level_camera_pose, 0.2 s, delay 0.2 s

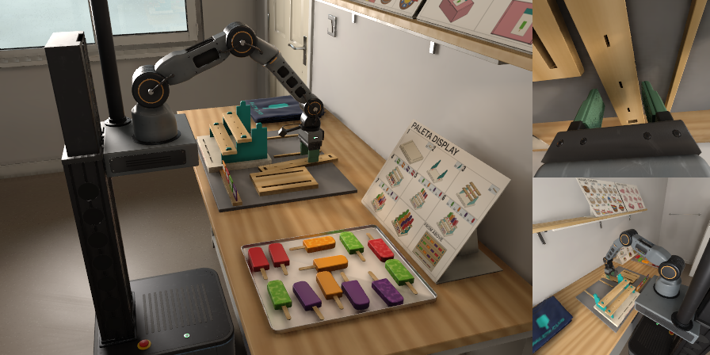R 147 729 1617, -1 100 0, -32 -1 95, 59. Base. Camera 775, -1 45 89, 100 1 0
R537682654499600500468499595059 B500500500

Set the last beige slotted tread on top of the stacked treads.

R528681651500600500461499592059
